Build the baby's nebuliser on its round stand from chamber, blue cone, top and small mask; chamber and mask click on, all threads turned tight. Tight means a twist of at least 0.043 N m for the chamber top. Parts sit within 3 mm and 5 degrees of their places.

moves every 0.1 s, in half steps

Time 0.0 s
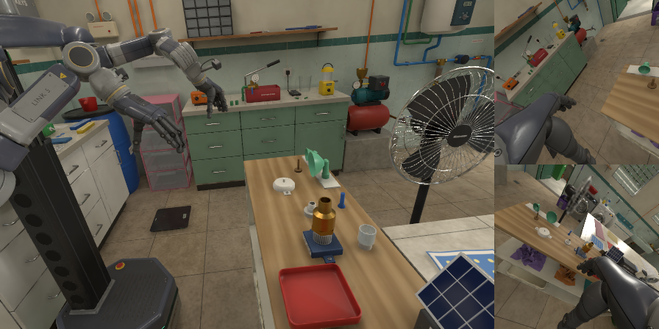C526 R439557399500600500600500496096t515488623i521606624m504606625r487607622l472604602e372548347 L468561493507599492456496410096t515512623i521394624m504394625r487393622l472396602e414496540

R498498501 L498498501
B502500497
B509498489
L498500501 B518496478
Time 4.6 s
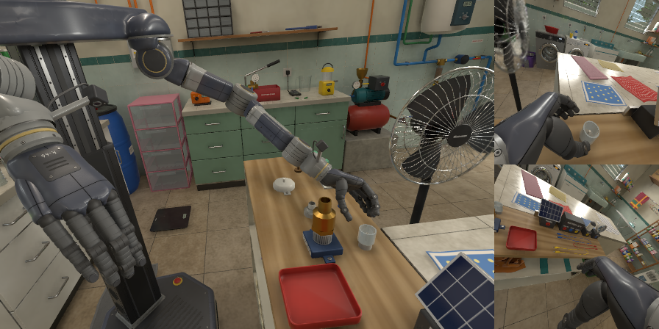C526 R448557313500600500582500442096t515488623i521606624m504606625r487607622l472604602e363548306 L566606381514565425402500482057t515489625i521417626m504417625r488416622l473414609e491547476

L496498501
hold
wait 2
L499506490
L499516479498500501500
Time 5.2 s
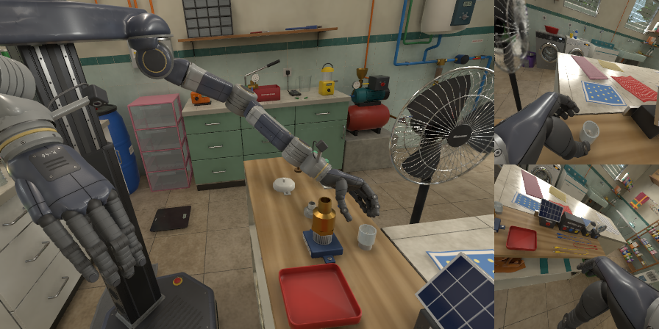C526 R447557313500600500582500442096t515488623i521606624m504606625r487607622l472604602e363548306 L566606381514565425402500482057t515489625i521417626m504417625r488416622l473414609e491548475

L502522474
L502522474
L499522473
L500520477
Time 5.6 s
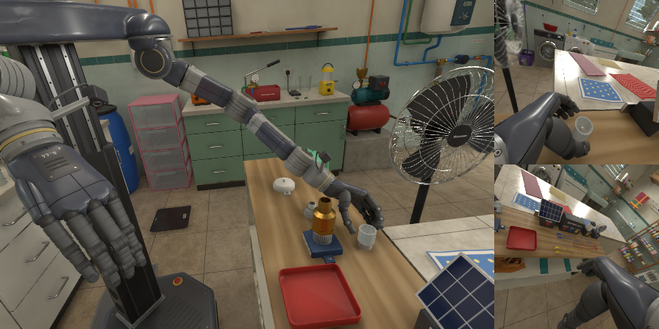C526 R448557313500600500582500442096t515488623i521606624m504606625r487607622l472604602e363548306 L566612375513564425402499483057t515489625i521417626m504417625r488416622l473414609e490552468

L500510487
hold
hold
hold
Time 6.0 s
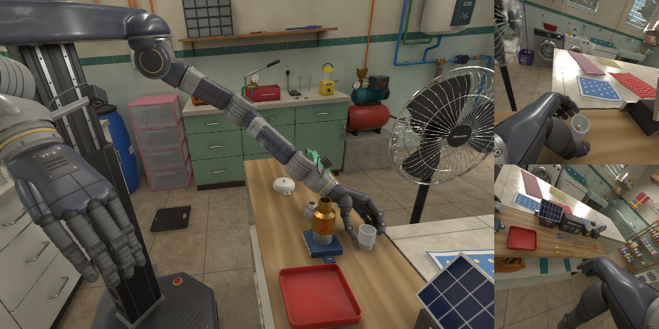C526 R447557313500600500582500442096t515488623i521606624m504606625r487607622l472604602e363548306 L566613373513564425402500482057t515489625i521417626m504417625r488416622l473414609e490553465

hold
hold
L501498502
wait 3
Lt500496500i500505500m500505500r500505500l500506500
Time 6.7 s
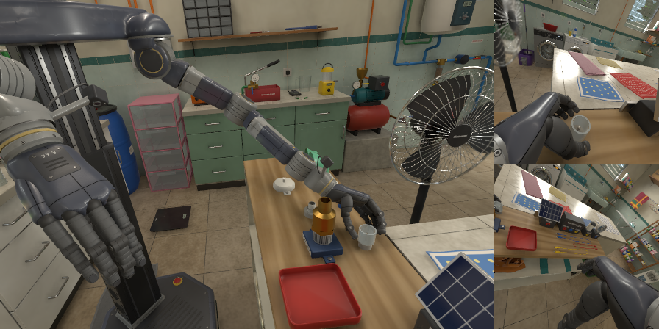C526 R447557313500600500582500442096t515488623i521606624m504606625r487607622l472604602e363548306 L567613373513564425402500482057t515489625i521417626m504417625r488416622l473414609e490553465

hold
Lt500496500m500505500r500505500l500505500
Lt500496500i500505500m500505500r500505500l500505500
Lt500496500i500505500m500505500r500505500l500505500
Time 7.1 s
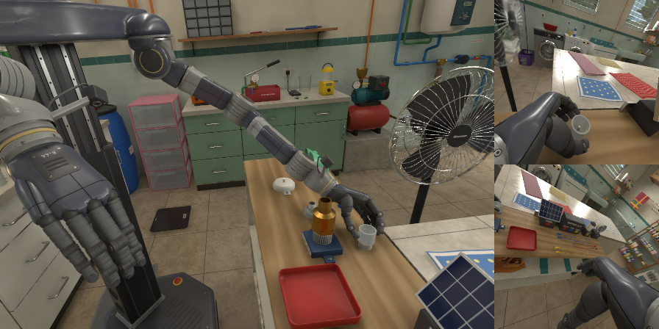C526 R447557313500600500582500442096t515488623i521606624m504606625r487607622l472604602e363548306 L567613373513564425402500482046t515484625i521423626m504423625r488423622l473422609e490553465

Lt500496500i500505500m500505500r500505500l500505500
Lt500496500i500506500m500505500r500505500l500505500
Lt500496500i500506500m500505500r500505500l500505500
Lt500495500i500506500m500505500r500505500l500505500
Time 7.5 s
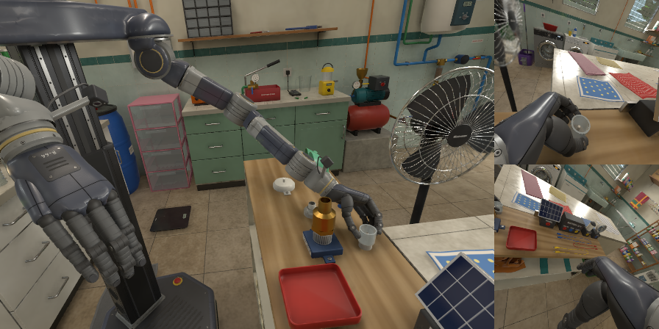C526 R447557313500600500582500442096t515488623i521606624m504606625r487607622l472604602e363548306 L567613373513564425402500482037t515481625i521429626m504429626r488429622l472428609e490553465

Lt500500499i500501500m500505500r500505500l500505500
Lt501492498i500504499m500501499r500506500l500504500
L498498501t501483497i500507498m500502499r500504500
Lt502477495i500511497m500504498
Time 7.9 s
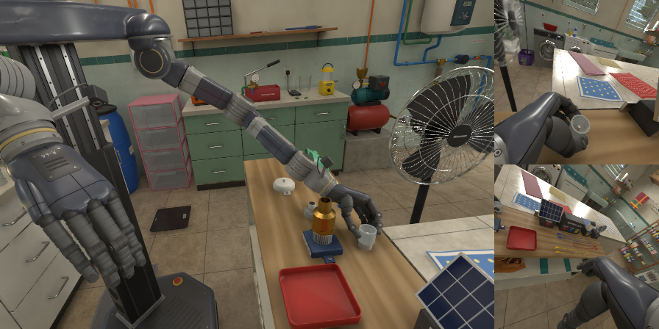C526 R447557313500600500582500442096t515488623i521606624m504606625r487607622l472604602e363548306 L567613373513564425402500482035t515479624i521430626m504429626r488435622l472433609e490553465

hold
L498486501i499514497m500508498r500501500l500502500
L498466501
L494446513500496500500e516470528
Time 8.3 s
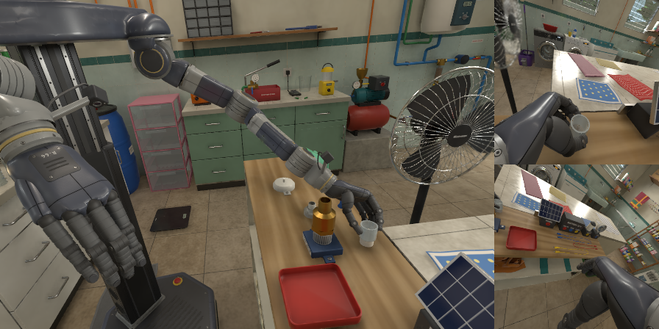C526 R448557313500600500582500442096t515488623i521606624m504606625r487607622l472604602e363548306 L567608373514564425402500482034t515478624i521430626m504430626r488436622l472434609e491551467

L484428527500490500500e511468549
L471434550500486500500e495484565
L459460576500486500500e471506580
L452480593499486498500e451520585
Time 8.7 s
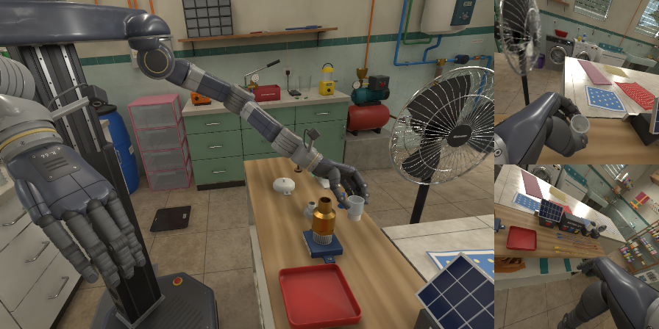C526 R447557313500600500582500442096t515488623i521606624m504606625r487607622l472604602e363548306 L561598383520565427404500473034t515478624i521430626m504430626r488436622l472434609e489548481

L449490596499486498500e440524582
L449494596500486500500e433522576
L451496595500486500500e427518572
L451494595500486500500e424512567
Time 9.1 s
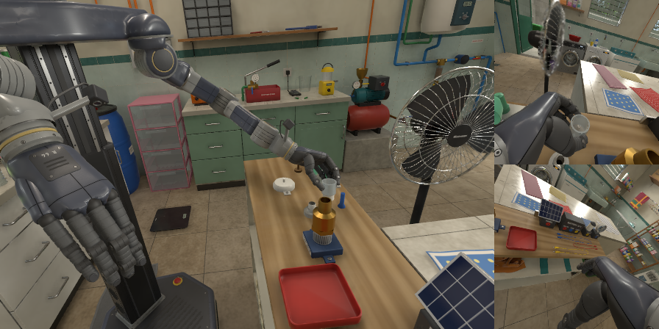C526 R448557313500600500582500442096t515488623i521606624m504606625r487607622l472604602e363548306 L549596407530564430408501461034t515478624i521430626m504430626r488436622l472434609e474553499

L449494596500486500500e420506564
L449494596500486500500e417500559
L449494596500484500500e413494555
L449494596500484500500e422476555
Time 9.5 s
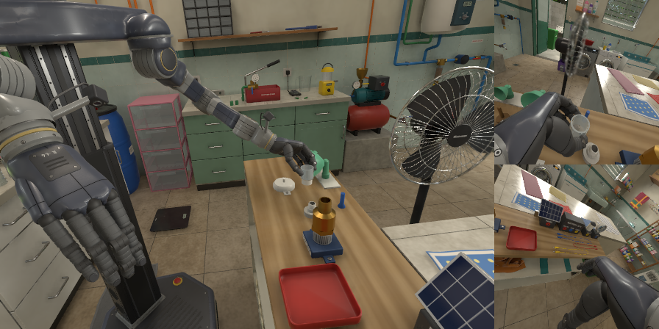C526 R447557313500600500582500442096t515488623i521606624m504606625r487607622l472604602e363548306 L538594428538564434413501450034t515478624i521430626m504430626r488436622l472434609e455553512

L451494595500486500500e443444560
L453496590500488500500e481406562
L458498580500488500500t500480495e509390552
L465508565500490500500e517410532
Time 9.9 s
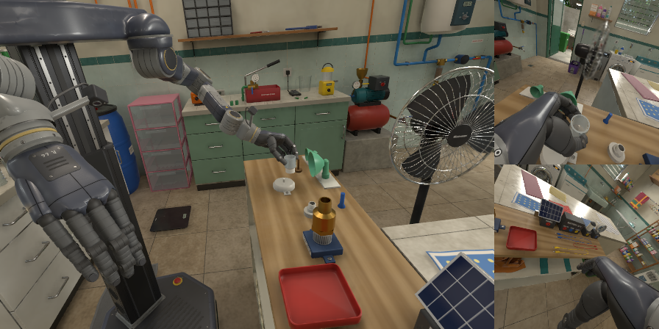C526 R447557313500600500582500442096t515488623i521606624m504606625r487607622l472604602e363548306 L529593446545564438418501442034t515478624i521430626m504430626r488436622l472434609e448536524

L473524552500490500500e515448514
L482538534500492500500e511484502
L491544516500492500500e504520492
L496536506503494501500
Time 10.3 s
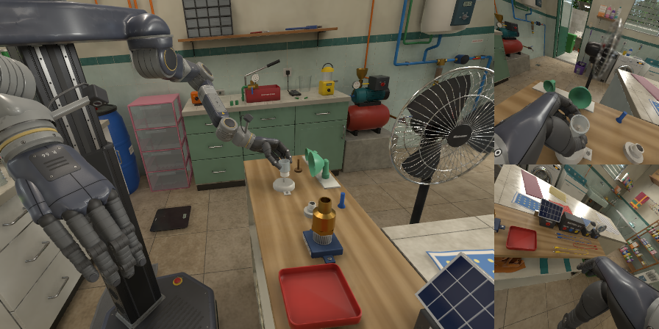C526 R448557313500600500582500442096t515488623i521606624m504606625r487607622l472604602e364548306 L526602452549564441422501437034t514478624i521430626m504430626r488436622l472434609e450532525

hold
L498502501
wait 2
Lt502480495
L497500499
L496500499
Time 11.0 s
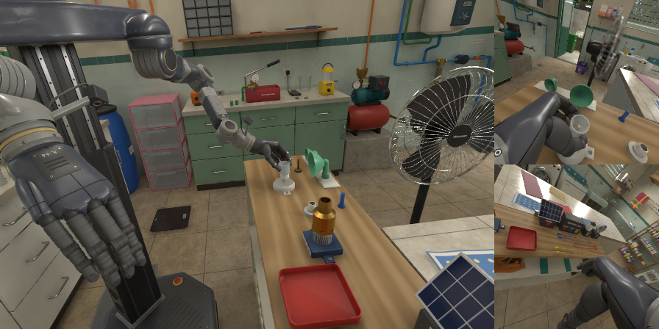C526 R448557313500600500582500442096t515488623i521606624m504606625r487607622l472604602e364548306 L526603452549565442423501437034t514478624i521430626m504430626r488436622l472434609e450533525

hold
hold
hold
L498502501501500504500
L496506501504500505500
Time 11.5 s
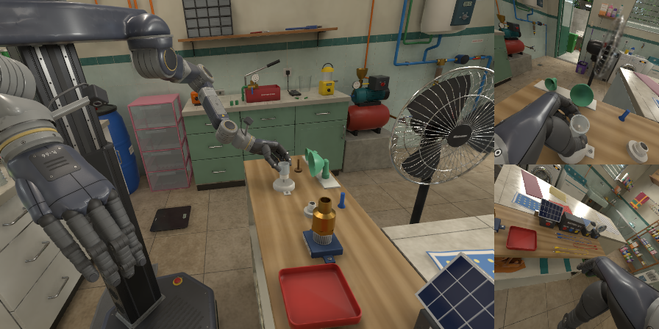C526 R447557313500600500582500442096t515488623i521606624m504606625r487607622l472604602e364548306 L525604452548566442423501437034t514478624i521430626m504430626r488436622l472434609e450533525

L496510501503500503500
L498512501501500502500
L498508501
hold
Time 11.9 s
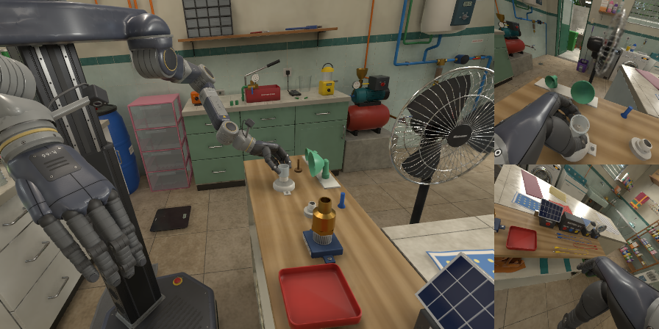C526 R448557313500600500582500442096t515488623i521606624m504606625r487607622l472604602e364548306 L525606452547567443422500437034t514478624i521430626m504430626r488436622l472434609e451534524

Lt503480495m501508497
L498498501
hold
hold
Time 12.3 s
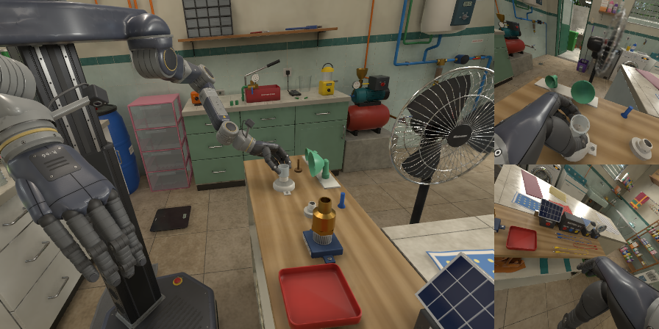C526 R448557313500600500582500442096t515488623i521606624m504606625r487607622l472604602e364548306 L525606452547567443422500437034t515478624i521430626m504430625r488436622l472434609e451534524

hold
L497498499
hold
hold
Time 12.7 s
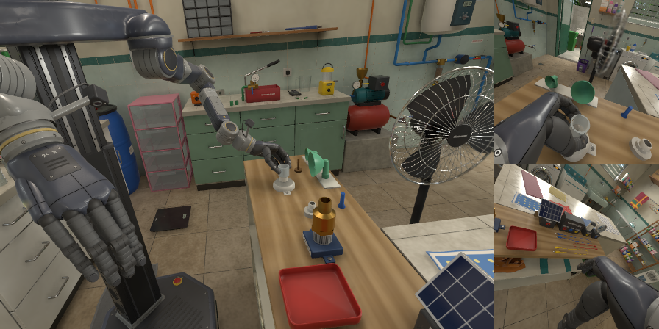C526 R448557313500600500582500442096t515488623i521606624m504606625r487607622l472604602e364548306 L525606452547567443422500437034t515478624i521430626m504430625r488436622l472434609e451534524

L498498501
hold
L498500501t503468490i499520494m500511496
L498504501t505455480i499527489m500515494
L498506501t505454479i499528489
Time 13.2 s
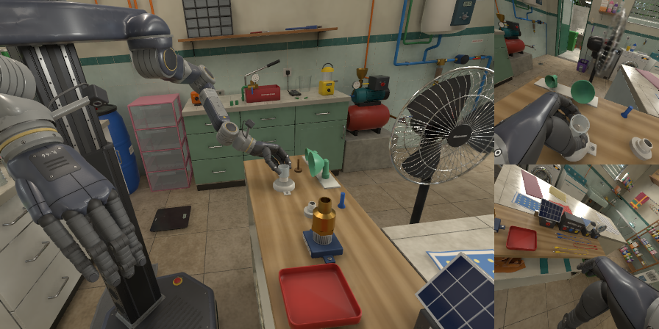C526 R448557313500600500582500442096t515488623i521606624m504606625r487607622l472604602e364548306 L525606452547567443422500437032t515477624i521430625m504430625r488436622l472434609e451534524

L498508501t505454479i499529489m501516494r500502500l500501500
L497510499
L497512499
L498516501m501517494r500507498
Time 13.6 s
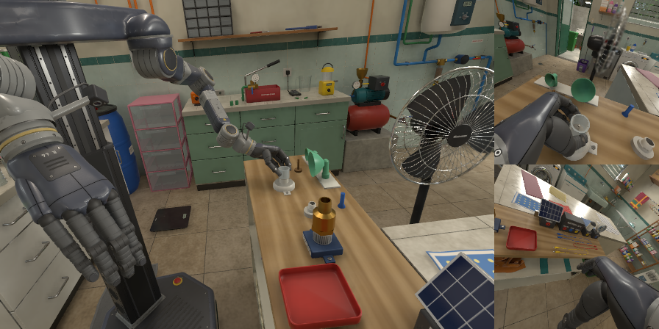C526 R447557313500600500582500442096t515488623i521606624m504606625r487607622l472604602e364548306 L525608452547567443422501437032t516477624i521430626m504430625r488436622l472435609e451536523

L498520501
L498526501
L498532501t503453478i499528490m500515496r501503499
L497536499r501500500
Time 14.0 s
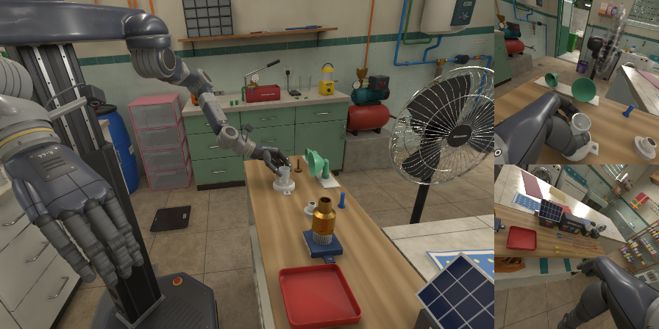C526 R447557313500600500582500443096t515488623i521606624m504606625r487607622l472604602e364548306 L525609452548566443422502437031t521477624i523430626m505431624r488440621l472435609e449538523

L497540499
L499540498t500454478r500501500
L501538497
hold
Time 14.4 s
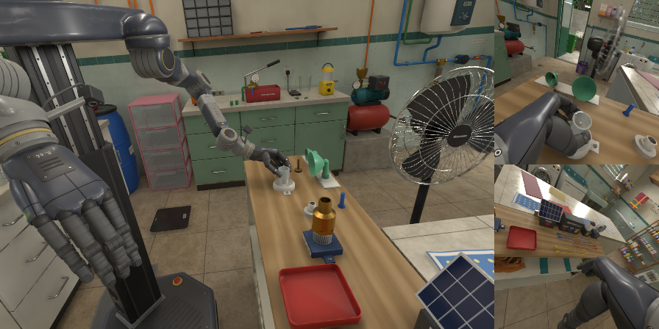C526 R446557313500600500582500442096t515488623i521606624m504606625r487607622l472604602e364548306 L525610452549566443422503437031t523476624i525430626m505430625r488441621l472435609e449539523

Lt499455478r500499500
hold
L504532499
L504526499r500501500
L504520499
L504516499
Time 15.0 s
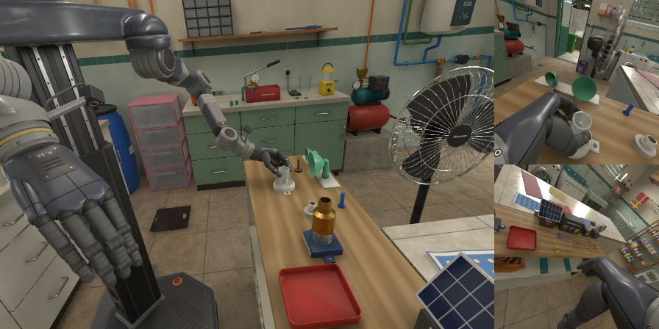C526 R447557313500600500582500442096t515488623i521606624m504606625r487607622l472604602e364548306 L525610452548566443422502437031t524476624i524429626m505430625r488440621l472435609e449539523

L502510499m500515495r500499500
L502506499
L502502499
L502496499r500502499
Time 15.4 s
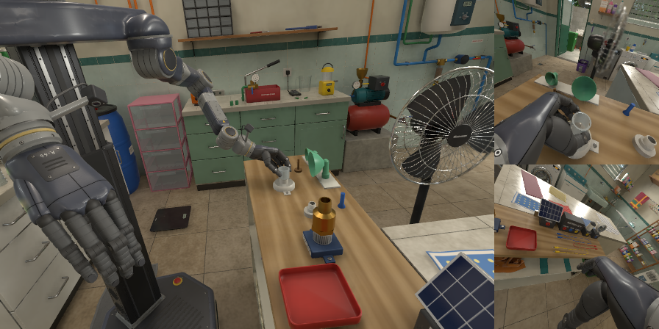C526 R447557313500600500582500442096t515488623i521606624m504606625r487607622l472604602e364548306 L525610452547567443422501437031t522476624i524429626m504430625r488439621l472435609e449538523

L502494499
L502494499
hold
hold
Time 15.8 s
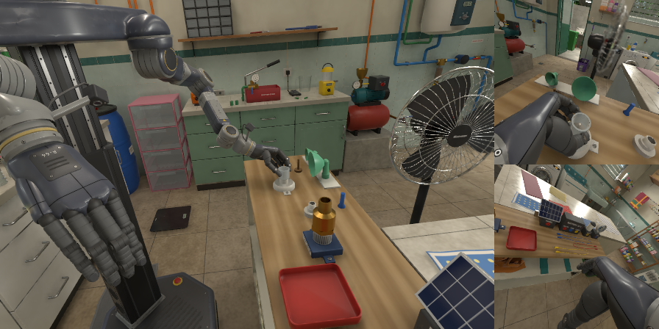C526 R448557313500600500582500442096t515488623i521606624m504606625r487607622l472604602e364548306 L525609452547568443422500437031t520476624i523430626m504430625r487439621l472435609e449537523

L498498501t500475492i498515496m501508498
L500500500t501500500i500501500m500501500r501500500
Lt500502500i500499500m500499500r500498500l500498500
L500498500t500502500i500497500m500497500r500497500l500497500
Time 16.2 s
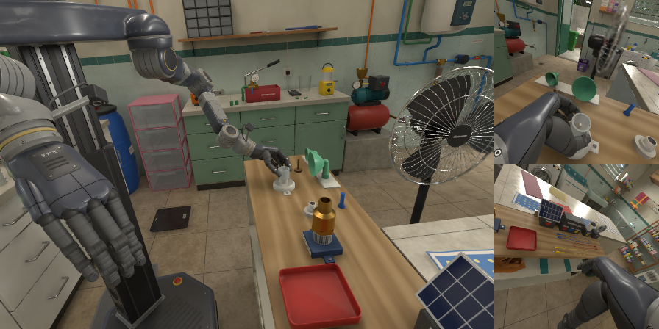C526 R447557313500600500582500442096t515488623i521606624m504606625r487607622l472604602e364548306 L525609452547567443423500437036t521479624i523428626m503429625r488439621l472435609e449537523

Lt500502500i500496500m500496500r499495500l500495500
L498496501t498507500i500493500m500492500r500488500l500488500
L494486506t496514499i499488499m500486500r500484501l499482500e502484506
L489472512t496510500i499492500m500491500r500486501l500485500e505466513
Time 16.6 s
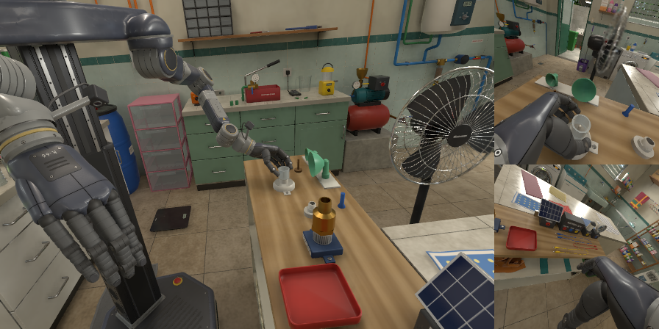C526 R448557313500600500582500442096t515488623i521606624m504606625r487607622l472604602e364548306 L524607453547567443422500437055t518489624i523419626m503418625r487425622l472419610e449536524

L485456518t497505500i498495500r500489500l501492500e508446516
L485450518501500502500l501497500e508438516
L491468510t499498500i499500500r500496500e505462509
L494488502e504488501
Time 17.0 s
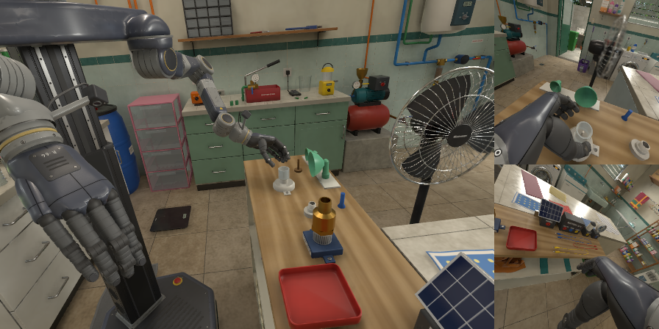C526 R447557313500600500582500442096t515488623i521606624m504606625r487607622l472604602e364548306 L522599456546568443423500437059t516490624i521416626m503416625r487417622l472414609e450525527

L498498501t499499500e502498499
hold
hold
hold
R496494501 L498494501
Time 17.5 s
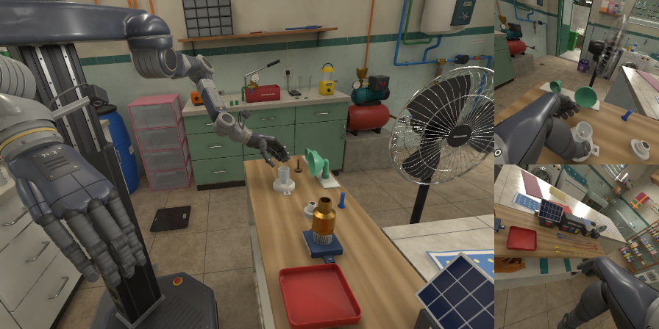C526 R448557313500600500582500442096t515488623i521606624m504606625r487607622l472604602e364548306 L522599456546568443422500437059t515490624i521416626m503416625r487416622l472414609e450525527

R498482501e500484500 L498482501e500486500
R498466501e500466500 L498466501e500470500
R498454501e502456499 L498454501e502458499
R496446501e505452496 L498446501e503452501
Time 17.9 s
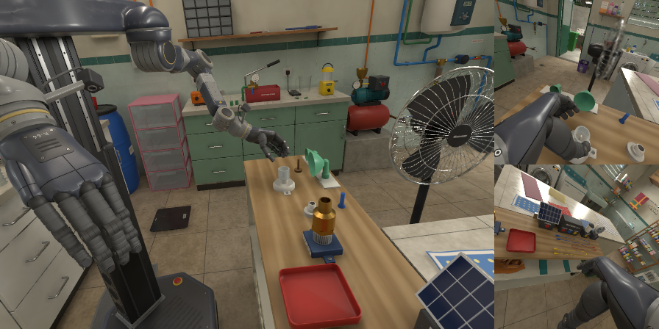C526 R448550313500600500582500442096t515488623i521606624m504606625r487607622l472604602e364541306 L522593456546568443423500437059t515490624i521416626m503416625r487416622l472414609e450519527

R498450501e503456497 L498450501e502454499
R498458501e500460500 L498458501e502460499
R498462501e498462501 L498462501e502464499
R498470501e497466503 L497468499e501470497
